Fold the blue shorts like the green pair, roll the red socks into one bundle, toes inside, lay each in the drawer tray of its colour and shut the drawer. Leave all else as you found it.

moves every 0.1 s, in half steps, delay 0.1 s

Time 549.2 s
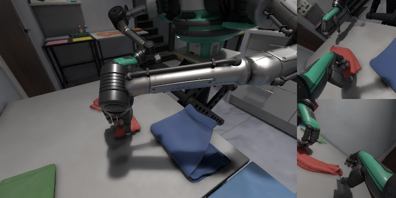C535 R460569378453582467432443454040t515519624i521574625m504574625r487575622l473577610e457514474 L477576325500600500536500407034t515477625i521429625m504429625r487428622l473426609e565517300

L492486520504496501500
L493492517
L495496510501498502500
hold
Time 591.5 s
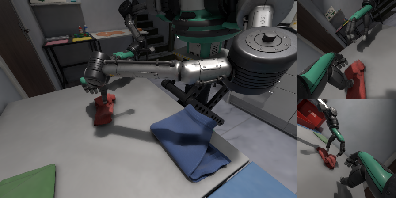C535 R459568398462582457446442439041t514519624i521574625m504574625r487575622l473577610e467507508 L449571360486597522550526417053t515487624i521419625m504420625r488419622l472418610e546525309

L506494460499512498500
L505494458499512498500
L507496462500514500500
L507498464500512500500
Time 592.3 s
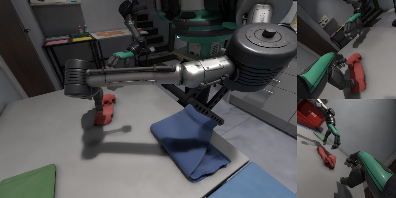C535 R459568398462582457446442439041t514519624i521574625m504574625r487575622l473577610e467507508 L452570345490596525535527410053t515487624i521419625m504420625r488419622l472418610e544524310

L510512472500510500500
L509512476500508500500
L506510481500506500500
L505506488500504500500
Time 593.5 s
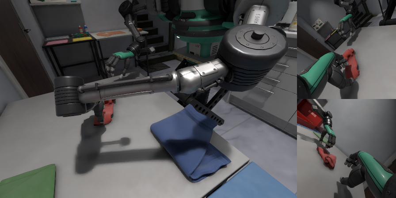C535 R458568398462582457446442439041t514519624i521574625m504574625r487575622l473577610e467507508 L454576338494597522525523406042t515482624i521425625m504425625r488425622l472421610e542525312

L503516501487506498500t500492498i500504499m500502499
L503516503487506498500t500499500i500501500m500501500l500500499
L502514506489506497500t500496500i500503500m500502500l500501500
L503514503489504497500t501490498i500506499m500504499
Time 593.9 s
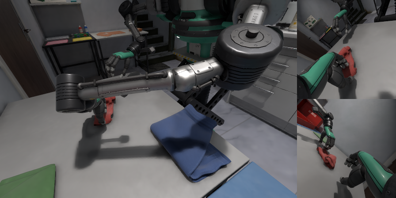C535 R459568398462582457446442439041t514519624i521574625m504574625r487575622l473577610e467507508 L455579338497599513522514403036t515479624i521428625m504427625r488427622l472424609e540524312

L501512504487504498500t500501500i500499500m501500500l500501500e494490500
L501512504486504496500m500499501
L501510504489504497500i500496501m500498501
L503510503491502497500
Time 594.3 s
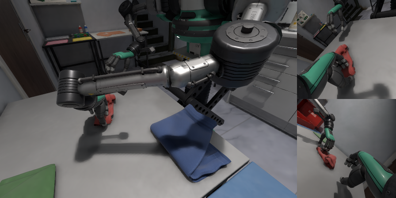C535 R459568398462582457446442439041t514519624i521574625m504574625r487575622l473577610e467507508 L456582339499600505519505402037t515479624i521427625m504428626r488427622l472425609e539523313

L501506502493502498500
L501504502496502499500
hold
Lm500499500
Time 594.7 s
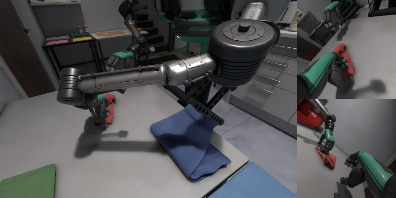C535 R459568398462582457446442439041t514519624i521574625m504574625r487575622l473577610e467507508 L456583339500600501518501402037t515479624i521427625m504428625r488427622l472425609e538522313

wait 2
L501502502t500496500i500505500m500504500r500505500l500505500
hold
L499502504t500496500i500506500m500504500r500505500l500505500
L499502504t500497500i500506500m500504500r500506500l500505500
L500502506t500497500i500506499m500504500r500506500l500505500
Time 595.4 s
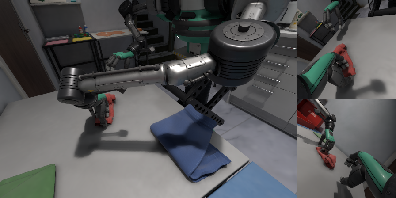C535 R459568398462582457446442439041t514519624i521574625m504574625r487575622l473577610e467507508 L455583339500600501518501402028t515475624i521432626m504432625r488432622l472430609e538523313

L500502506t500497500i500506499m500504500r500506500l500505500
L500502506t500497500i500505500m500504500r500506500l500505500
L500500506t500496500m500504500r500506500l500505500
L500500506t500496500i500504500m500504500r500506500l500505500
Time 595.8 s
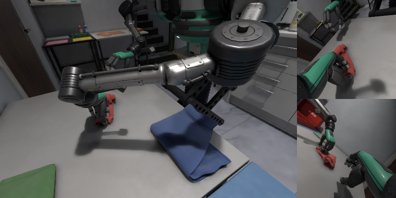C535 R459568398462582457446442439041t514519624i521574625m504574625r487575622l473577610e467507508 L455583340500600501518501402020t515472624i521438625m504437625r488439622l472436609e538523313

L500502506t500496500i500505500m500504500r500506500l501505500
L498502507t500496500i500505500m500504500r500506500l501505500
L498500507t499496500i500505500m500504501r500506499l500505500
L500500506t499495500i500505500m500504501r500506499l500505500
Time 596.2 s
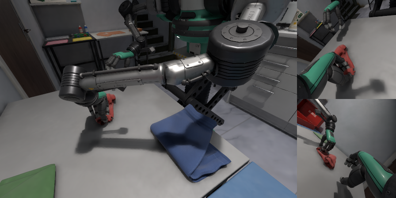C535 R459568398462582457446442439041t514519624i521574625m504574625r487575622l473577610e467507508 L455583342500600501518501402010t516468624i521444625m504442625r488446622l473443609e538523313

L499502504t500495500i500505500m500504500r500505500l500505500
Lt500494500i500506499m500505500r500503500l500505500
L501502502t500492499i500506498m500505500
Lt500496499m500505500
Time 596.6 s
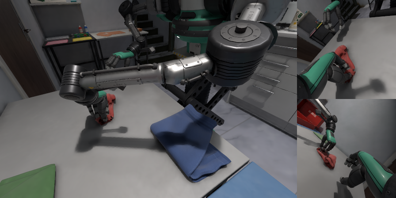C535 R459568398462582457446442439041t514519624i521574625m504574625r487575622l473577610e467507508 L455583343500600501518501402004t515466626i521448626m504448626r488453622l472450609e537523314

L500502500t501490497m500502499
Lt503477492i498511496m500504497
Lt504466486i498517493m501507496
Lt505463483i498519491m501509495
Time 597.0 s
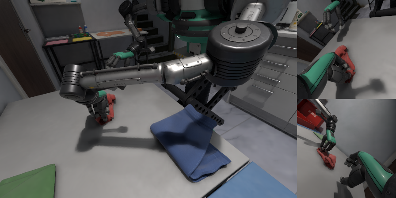C535 R459568398462582457446442439041t514519624i521574625m504574625r487575622l473577610e467507508 L455583343500600501518501402001t514465625i521449626m504449625r488453622l472451609e537523314

Li499520491
hold
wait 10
L503500503
L506500506500498500500
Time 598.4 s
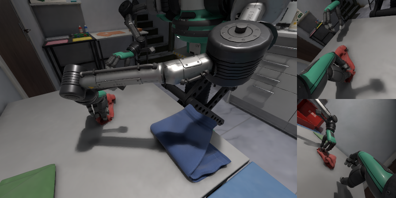C535 R459568398462582457446442439041t514519624i521574625m504574625r487575622l473577610e467507508 L455583343500600501518501402000t514462625i522448626m505449626r488453622l472451609e537523314

L508498510
L509496514500498500500
L512492517498498501500
L513490519498496501500
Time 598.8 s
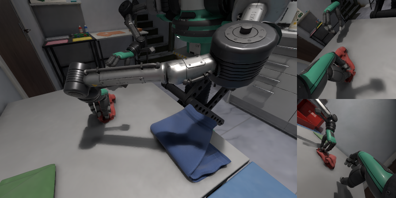C535 R459568398462582457446442439041t514519624i521574625m504574625r487575622l473577610e467507508 L457582346500600501520501402000t514462625i522448626m505449626r488453622l472451609e540523312

L511486520
L507486516500496500500
L505486515
L502486514497496499500
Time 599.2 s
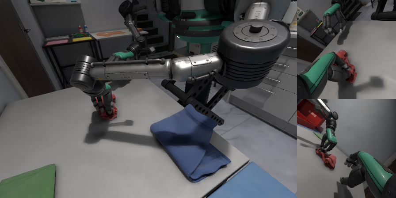C535 R459568398462582457446442439041t514519624i521574625m504574625r487575622l473577610e467507508 L459580349500600500522500402000t514462625i522448626m505448626r488453622l472451609e542523311

L501482515497494499500
L500480513496494499500e500484494
L500478513496494499500
L497478511495494497500
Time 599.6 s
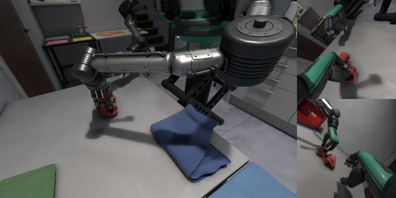C535 R458568398462582457446442439041t514519624i521574625m504574625r487575622l473577610e467507508 L459576352501600497526497403000t514462625i522448626m505448626r488453622l472451609e542520310

L495478512495492497500
L496478514495492497500
L495480512496492499500
L495484512494494500500
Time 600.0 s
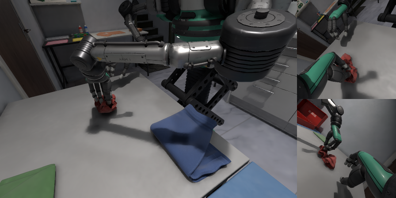C535 R458568398462582457446442439041t514519624i521574625m504574625r487575622l473577610e467507508 L458572354502600494531494405000t514462625i522448626m505448626r488453622l472451609e541518309

L495488512493494498500
L494488513493494498500
L494488515495494497500
L494488515495494497500
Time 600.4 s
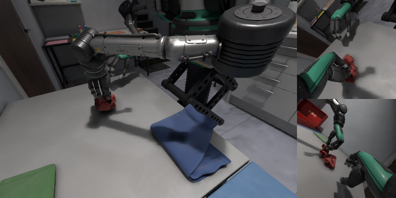C535 R459568398462582457446442439041t514519624i521574625m504574625r487575622l473577610e467507508 L457570356504599490535489407000t513462625i522448626m505448626r488453622l472451609e539516310

L494490515495492497500
L494490515493492498500
L494494513493494498500
L495496512495496497500
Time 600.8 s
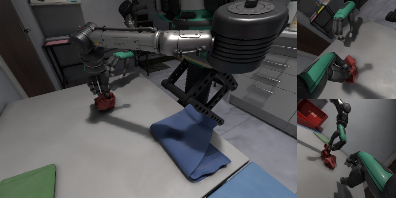C535 R459568398462582457446442439041t514519624i521574625m504574625r487575622l473577610e467507508 L456568359506599486539485409000t513462625i522449626m505448626r488453622l472451609e537515311

L496498508497496499500
L497496505
L499498503
hold
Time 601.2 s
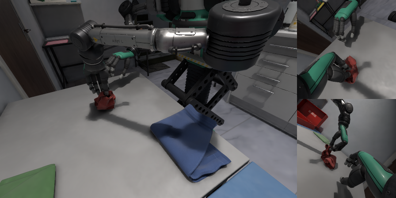C535 R459568398462582457446442439041t514519624i521574625m504574625r487575622l473577610e467507508 L455567360507599484541483410000t513462625i522449626m505448626r488453622l472451609e535514312

hold
L499500503497498499500
L497500505
L494498508495498497500
L493500511495496497500
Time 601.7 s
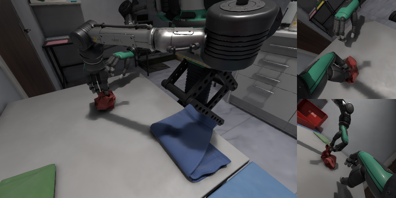C535 R459568398462582457446442439041t514519624i521574625m504574625r487575622l473577610e467507508 L455567361508598483542482411000t513462625i522449626m505448626r488453622l472451609e535514312

L492500513492494496500
L490502516492494496500
L488502516491494497500e476488516
L490504514491494497500e478488516
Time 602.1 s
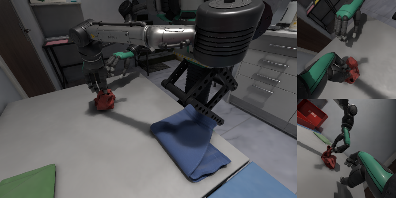C535 R458568398462582457446442439041t514519624i521574625m504574625r487575622l473577610e467507508 L453568363511597479544476414000t513462625i522449626m505448626r488453622l472451609e531513315

L490502514492494496500e478490516
L490504514492494496500
L488504514492494496500
L488504514492494496500
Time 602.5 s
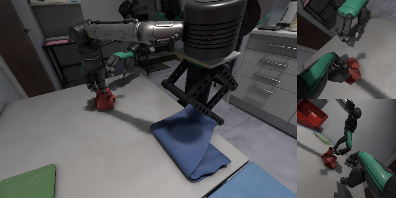C535 R459568398462582457446442439041t514519624i521574625m504574625r487575622l473577610e467507508 L451569366516595473547469418000t513462625i522449626m505448626r488453622l472451609e526511319

L490506514492494494500
L490506514490496495500
L487506513490496495500
L487508513492496496500
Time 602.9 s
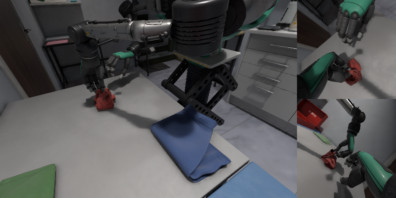C535 R458568398462582457446442439041t514519624i521574625m504574625r487575622l473577610e467507508 L449570368520593468549463421000t513462625i522449626m505448626r488453622l472451609e522511323

L487510513492494496500
L489510512492494494500
L487510513490496495500
L487512513490496495500
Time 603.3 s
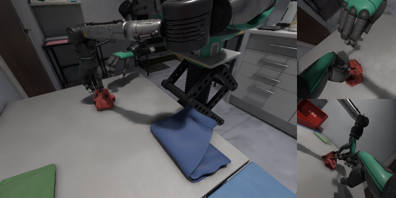C535 R459568398462582457446442439041t514519624i521574625m504574625r487575622l473577610e467507508 L446571370525590464550456425000t513462625i522449626m505448626r488453622l472451609e518510328

L487514513492496494500
L487516513492496494500
L489516512492496496500
L490514509494498496500
